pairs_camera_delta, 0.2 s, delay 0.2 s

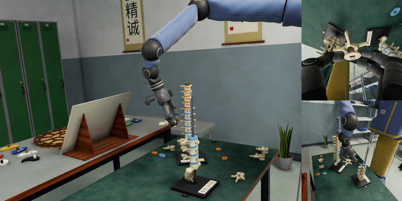R 109 106 1273, 42 90 15, 13 -22 97, 36, tips 0 -30 158, 15 31 160, -15 25 159. Base. Camera 596, -7 -98 -18

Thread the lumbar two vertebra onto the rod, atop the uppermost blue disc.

position x=+7 y=-98 z=-38 rotation rx=-0.1 ry=+17.8 rz=+1.0 grip=-15 thumb thumb_x=+0 thumb_y=+5 thumb_z=-1 index index_x=+0 index_y=-7 index_z=-2 middle middle_x=+0 middle_y=-1 middle_z=+0 | base forward=+0 left=+0 turn_left=+0.0
